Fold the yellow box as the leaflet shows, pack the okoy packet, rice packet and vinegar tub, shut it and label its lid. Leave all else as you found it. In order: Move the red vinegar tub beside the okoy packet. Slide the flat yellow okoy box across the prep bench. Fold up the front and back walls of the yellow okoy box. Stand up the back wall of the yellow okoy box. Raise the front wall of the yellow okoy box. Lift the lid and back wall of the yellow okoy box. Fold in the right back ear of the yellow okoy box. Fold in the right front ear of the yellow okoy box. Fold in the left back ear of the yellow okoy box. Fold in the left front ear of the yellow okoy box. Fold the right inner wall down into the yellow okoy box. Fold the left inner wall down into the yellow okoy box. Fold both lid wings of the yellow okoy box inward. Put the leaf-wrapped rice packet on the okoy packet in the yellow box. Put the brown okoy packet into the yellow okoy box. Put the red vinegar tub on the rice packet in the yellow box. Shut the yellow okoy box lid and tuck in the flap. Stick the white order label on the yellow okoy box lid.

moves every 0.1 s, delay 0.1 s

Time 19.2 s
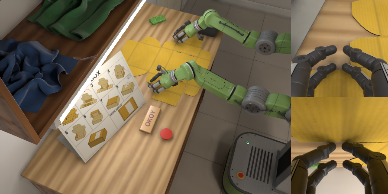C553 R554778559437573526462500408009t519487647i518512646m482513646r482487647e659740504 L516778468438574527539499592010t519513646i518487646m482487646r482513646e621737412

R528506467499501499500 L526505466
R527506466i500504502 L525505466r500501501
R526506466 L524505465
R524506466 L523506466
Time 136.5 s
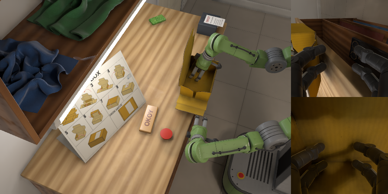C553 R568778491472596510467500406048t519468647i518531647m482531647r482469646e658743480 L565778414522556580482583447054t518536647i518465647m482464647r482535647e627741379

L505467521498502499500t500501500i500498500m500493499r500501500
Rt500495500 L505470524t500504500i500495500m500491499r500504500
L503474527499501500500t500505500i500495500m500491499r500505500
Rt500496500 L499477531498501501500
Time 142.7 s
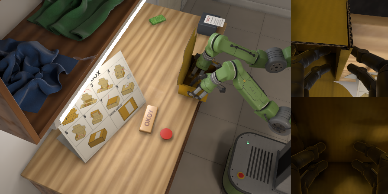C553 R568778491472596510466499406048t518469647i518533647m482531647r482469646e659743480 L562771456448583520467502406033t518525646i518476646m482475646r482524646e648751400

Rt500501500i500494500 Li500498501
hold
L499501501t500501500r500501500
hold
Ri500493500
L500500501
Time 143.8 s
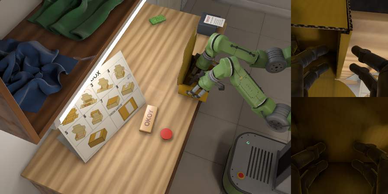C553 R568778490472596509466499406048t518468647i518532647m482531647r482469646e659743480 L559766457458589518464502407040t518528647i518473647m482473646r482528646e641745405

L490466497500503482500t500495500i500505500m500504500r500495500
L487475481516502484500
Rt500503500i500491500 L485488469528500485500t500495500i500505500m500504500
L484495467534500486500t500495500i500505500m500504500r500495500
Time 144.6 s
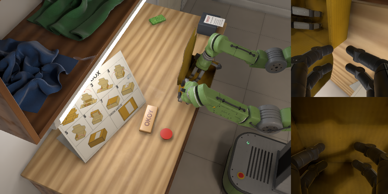C553 R568778490472596509466499406047t519468646i518531647m482531647r482469646e659743480 L545755443495566575474572436018t518517647i518483647m482481646r482518646e621735390

L459506500528498490500t500495500i500505500m500504500r500495500
Rt500503500 L461504514516497496500t500495500i500505500m500504500r500495500
L475501527505497500500t500495500i500505500m500504500r500495500
Rt500504500 L495500534t500495500i500505500m500504500r500495500
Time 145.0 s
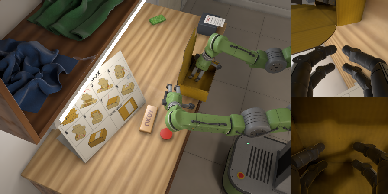C553 R568778490472596509466500406046t519468646i518531646m482531647r482469646e659743480 L530756447499543590483589457006t518510647i518489647m482486646r482512647e608732388

Ri500492500 L515500529t500495500i500505500m500504500r500495500
Rt500504500 L531501513498503499500t500495500i500505500m500504500r500495500
L539500501498506498500i500504500m500504500r500495500
L541500500499506497500m500504500
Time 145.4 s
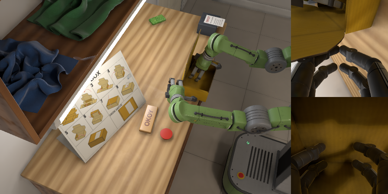C553 R568778490472596509466499406046t519469646i518531646m482531647r482469646e659743480 L540755453502545589483588456000t518506647i518493648m482490646r482506647e615736391

L540500506499507497500m500504500
L539500514499508496500m500505500
Ri500495501 L533500522498509496500t500495498i500507497m500504498r500494498
L524501531498509496500t500492496i500511495m500508496r500490495
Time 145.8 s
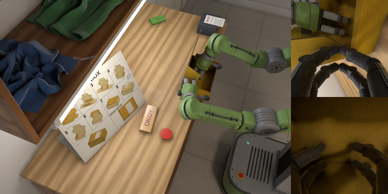C553 R568778490472596510466500406043t518469646i518528646m482531647r482469646e659743480 L556755457512546588482588456000t518506648i518494647m482493647r482506647e623738392

Ri500496501 L512500535499508496500t500489495i500515493m500512494r500486493
Ri500499501 L500500534499506497500t500488494i500518491m500512494r500482491
Ri500502501 L491500527499504498500
Ri500503501 L486500520t500494497i500509496m500504498r500491496
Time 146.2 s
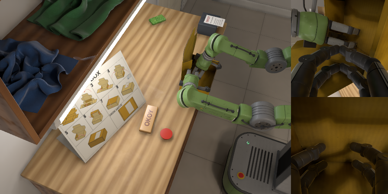C553 R568778491472596510466500406039t519470646i518525646m482531647r482469646e659743480 L557756470522547586483588456000t518505647i518494647m482495645r482505647e618735398

Ri500504502 L486500512500501499500t500496498i500506497m500501499r500494497
Rt500502501i500504502 L492500506t500496498r500495497
Ri500505502 L502500497t500496498i500506497
Ri500506502 L514499484500498502500m500503499
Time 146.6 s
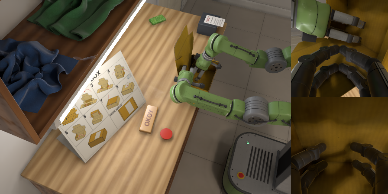C553 R568778491472596510466500406039t519471647i518526646m482531647r482469646e659743480 L555756472524546585483588457000t518506647i518494647m482492645r482505646e614733400

R505500500500500501500t500503500i500499501m500496499r500503500 L518500472500497502500
R509476500501503504500t500509498i500489498m500486497r500513497 L515500463501496502500t500497498i500506497
R514452501502504506500t500514496i500480494m500478494r500522494 L510497456497495505500r500496498
R519438503502502506500t500497501i500504501m500502501r500499501 L510492449487493510500i500505498m500503499e524507485
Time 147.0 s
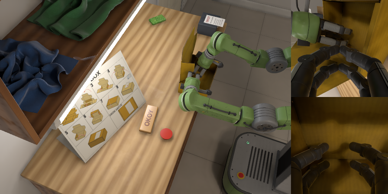C553 R571769491469594512463500407021t519480645i518517644m482518644r482481644e661741480 L560756458517548586482587454000t518506647i518494647m482492646r482505646e625738393

R527447512495501507500t500499502i500502503m500503503r500497503e504491501 L511490457478493515500t500498498i500503498m500501499r500498498e524502493
R533467529481500509500t500501502i500501503m500501503r500499503 L510494481474495517500t500508500i500493500m500493500r500508500
R534486543470499511500t500505500i500496500m500496500r500503500 L509498505472497518500t500519500i500481500m500483501r500519501
R529494548465499512500t500505500i500494500m500494500r500505500 L508499518472497519500t500522500i500477500m500480501r500523501
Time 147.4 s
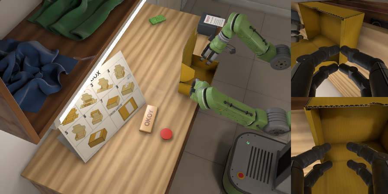C553 R582754500457590492464475410021t519481647i518518647m482519647r482481646e670741487 L563754448496576565469561427012t518515646i518487646m482486646r482512646e634739393

R519498548464500513500t500505500i500495500m500495500r500505500 L509499527473497519500i500483500
R505502549464500513500t500505500i500495500m500495500 L510501537473497518500t500506500r500508500
R490505551466499513500t500505500i500495500m500495500r500505500e495492542 L509502544475496517500t500502500r500504500
R475508552468500513500t500505500i500495500m500495500r500505500 L507505547478497515500t500506500i500493500m500493500r500507500
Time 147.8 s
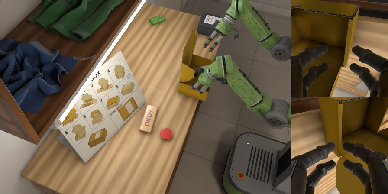C553 R584754519443566450474429435009t519487647i518512647m482513647r482486647e674740503 L565755461471590532462520410043t518530646i518471646m482471646r482529647e638739405

R469509548472501511500t500505500i500495500m500495500r500505500 L506511545482498512500t500511500i500488500m500488500r500512500
R479506530483501507500t500505500i500495500m500495500r500505500 L506524540489499507500t500515500i500484500m500484500r500516500
R493501510t500505500i500495500m500495500r500505500 L505538533
Rt500504500m500495500r500505500 L502548521500500500500i500494500
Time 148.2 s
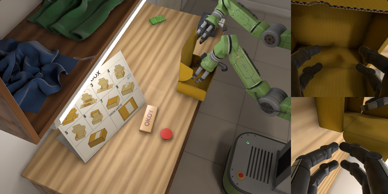C553 R576756533438544435483411457000t519493647i518507647m482507647r482492647e668735516 L567765479461591515462499407073t518545646i518456647m482456647r482544647e638740417

Rt500502499i500497499m500497499r500502499 L500547511i500498500
Rt500505498i500492497m500494497r500506497 L499534504
Rm500493497 L499520501
Rm500494498r500506498 L500512499
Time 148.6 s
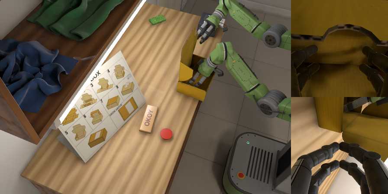C553 R576755532437544436483412456000t519494647i518506647m482506646r482493646e668736516 L567778483461591516462500407075t518546646i518455646m482454646r482546647e639744417

L500514497
L500514497i500497501
hold
Lt501499501
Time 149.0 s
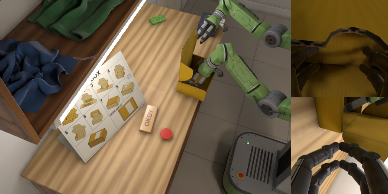C553 R576755532437544436483412456000t519494647i518506647m482505647r482493647e668736516 L567778483461590517462501407075t518547646i518456645m482454646r482546647e639744417

Rt500504498r500505498 Li500496502
Ri500494497 Li500495502
hold
Rm500495498 Li500494502
R498500499
Rt500503498
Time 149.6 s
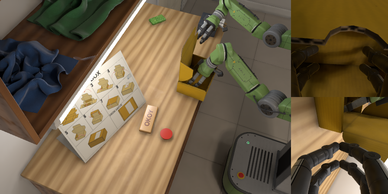C553 R576755532437544436483412456000t519494647i518506647m482505647r482493647e667736516 L567778483461591517462501408074t518546647i518456646m482454646r482546647e639744417

Li500493502
Ri500495497m500496497
Rr500504498 Li500492502
R489500503500503500500i500495498 Lt501499501
R473500507500508501500
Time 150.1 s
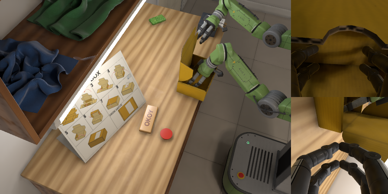C553 R575755532437544436482412456000t519493646i518506646m482506646r482493646e667735516 L567778483461591517462501408074t518546647i518456647m482454646r482546647e639744417

R468501500500509501500i500495498 Li500491501
R476501484t500503498
R495500473500501499500 Lt500499500i500490501
R516499472499497498500
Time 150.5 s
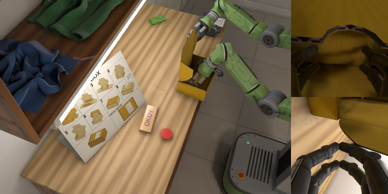C553 R565756529431544442479412458000t519493646i518506647m482506646r482493646e665737513 L567778483461591517462501408074t519546647i518456647m482454646r482546647e639744417

R527499472499495497500t500503499
R527499471499494497500i500496498 Li500490501
R521499467498493497500t500510495i500486493m500486493r500514493 Lt501500500
R515500463497491497500t500521488i500471481m500471482r500529482 Li500489501
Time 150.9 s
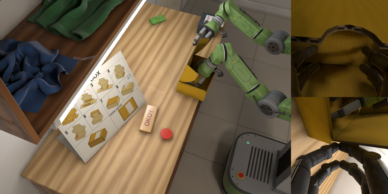C553 R575755517437546437478412458000t518493646i518505646m482506646r482493646e672741506 L567778483461591517462501408074t518545647i518455647m482454646r482546647e639744417

R504500462497490496500t500531478i500459466m500459466r500541467
R491501464498491496500t500533477i500458464m500457464r500542465
R480500471498493497500i500458464 Lt500501500i500488500
R475501481499495498500i500457464m500459466
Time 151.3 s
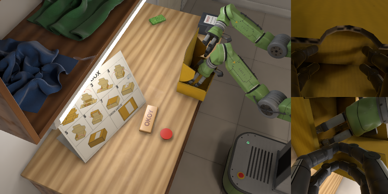C553 R576755502447546429479412458000t518495645i518504645m482503644r482495645e668740502 L567778483461591517462501408074t519546647i518455647m482454646r482546647e639744417

R474500492499497498500
R476500500500498499500t500526483i500464473m500465474r500536474 Li500488500
R483500503500499499500t500520488i500471481m500473482r500528482 Li500488500
R492501502t500513493i500480489m500482490r500519489
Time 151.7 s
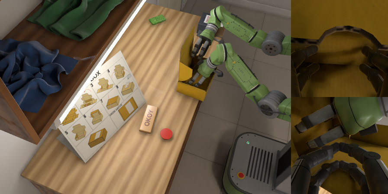C553 R566755499452547426479412458000t519495645i518504645m482504645r482495645e660736505 L567778483461591517462501408074t518545646i518455646m482454646r482546647e639744417

R507501501500501500500t500506497i500490495m500491496r500509495 Li500487501
R524500501501502501500t500500499i500498499m500499499r500500499 Lt501502500
R535500507501504502500t500500499i500499499m500499499r500500499
R537500516501504502500m500499499
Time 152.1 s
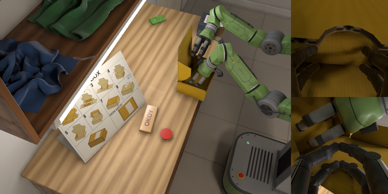C553 R571755500450547427479412458000t518493646i518505646m482506645r482493645e667739503 L567778483461591517462501408074t518545646i518454646m482454646r482546647e639744417

R539497524507505500500
R543493529518506496500 Lt500503500
R547486533519506495500t500498501i500503502m500502502r500498502 Lt500503501i500487500
R548480538
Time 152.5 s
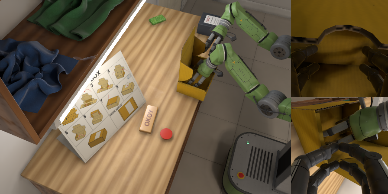C553 R588753510445558440474420446000t518492645i518506646m482506645r482492645e679741500 L567778483461591517462501408075t519546646i518454647m482454646r482546647e639744417

R536484532503500499500i500502501m500501501r500499501 Li500487500
R517492517t500501500i500499500r500502500
Rm500499500r500503500 Lt501504500
Rt500499500m500498500r500503500 Li500489500
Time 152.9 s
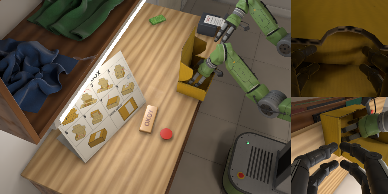C553 R600748520445562444472423442000t518491646i518507647m482508647r482491647e682737502 L567778483461590517462501407077t518546647i518453647m482454646r482546647e639744417

Rt500510494i500481490m500481490r500518490
Rt500523486i500465475m500465475r500534476 L498509500499501501500
Rt500530479i500459464m500458463r500541464 L493501505501504504500i500491501
Rt500523485i500467474m500466473r500533474 L486498509501505504500i500492501
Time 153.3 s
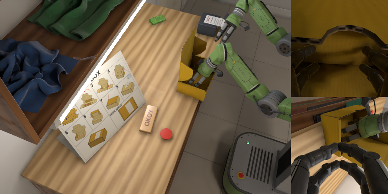C553 R600748520445562444472423442000t518493644i518503645m482504645r482495645e682737502 L566778484460590517461500408082t519548647i518450646m482454646r482546647e639744417

R500500500t500516490i500475483m500474482r500525483 L480497510501503503500t500499500i500499500m500502500r500498500
Rt500509495i500484490m500483490r500516490 L478497509t499493500i500513500m500509500r500491500
Rt500502498i500493495m500492495r500507495 L479497508t499488499i500521499m500515499r500485499
R511498509506499498500t500497499i500499498m500499497r500501497 L480498508t500489500i500520499m500515499r500485499
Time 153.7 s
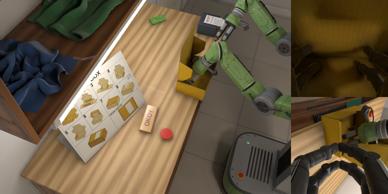C553 R600748521445562444472423442000t518493644i518503645m482504645r482494644e682737502 L558777489458589520457500410076t519544647i518452647m482459646r482541647e633741421

R525498527516498495500t500480503i500520504m500519503r500482503 L480499508t500504500i500498499m500492500r500508500
R534497539522497494500t500463503i500541504m500540504r500462504 L485499505i500491500m500487501
R537497543524497493500t500464501i500543502m500542502r500459502 L493499502
R538498543524496492500t500479499i500528499m500528499r500473499 L504494497
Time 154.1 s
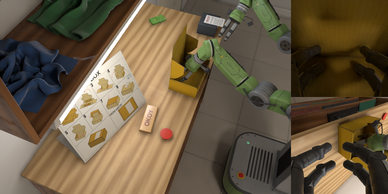C553 R610748533451576458470440426049t518464647i518530649m482530648r482469648e684732504 L551777492458589520457500410073t518545647i518456646m482457647r482543647e629738425

R538498542524495490500m500512498r500489498 L513486493i500499500e506507497
R538498542524495489500t500499500i500503499m500503499 L519478490
R538497542524495489500t500501500r500501500 L521474489
R537498543523494488500m500499500 L523468488
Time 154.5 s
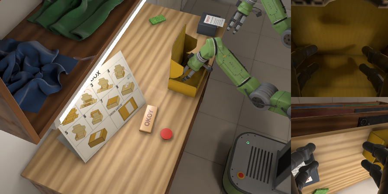C553 R626747552464592484469472409081t519451646i518548647m482549646r482451646e686725505 L556770489458588520457500410076t518546646i518454646m482455647r482546647e633740422

R537498543522494487500i500499500 L526463487
R537498543522494487500t500501500m500498500 L529463486
R537498543522494486500r500501500 L533467483
R528499531517496489500i500499500e498513507 L525477474502492497500t500501500i500499500m500499500r500501500e509497495
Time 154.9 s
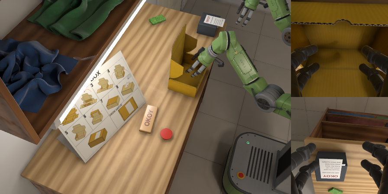C553 R642747571481598510476505403079t518453646i518547647m482547646r482453646e686728508 L567756484457588521457500410076t518546646i518454646m482454647r482546647e638739419

R514499514509498494500t500501500r500501500 L509488461507480492500
R504499502 L497496452510471489500m500499500
L493498449511468489500
L493498449511468489500
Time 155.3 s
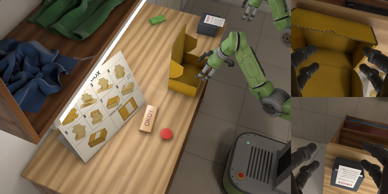C553 R647747577488597521480518404077t518454646i518547647m482547646r482453646e686729509 L571751468461590518486514402077t518547646i518454646m482454647r482546647e640738411

L494498450510468489500
L494498450509467490500
L494498450509467490500
L494498450509467490500
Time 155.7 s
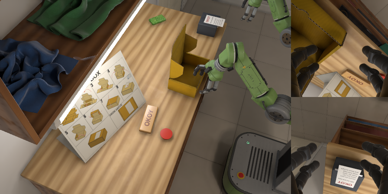C553 R647747577488597521480518404077t518454646i518547647m482547646r482453646e686729509 L568751448467593515534527410077t518547646i518454646m482454647r482547647e642735401

L494498451508467491500
L496498463505476494500e501493490
L499499482502488497500e499498496
L500499496e498500500
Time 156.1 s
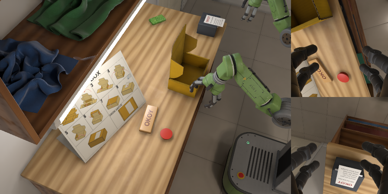C553 R647747577488597521480518404077t518454646i518547647m482547646r482453646e686729509 L566750431472595513568529433077t518547646i518454646m482454647r482547647e643732396

hold
hold
hold
hold
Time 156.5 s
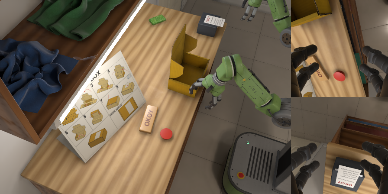C553 R647747577488597521480518404077t518454646i518547647m482547646r482453646e686729509 L565750431472595512569529434077t518547646i518454646m482454647r482547647e643731397

R502499498 L501499497
hold
R501499499
hold
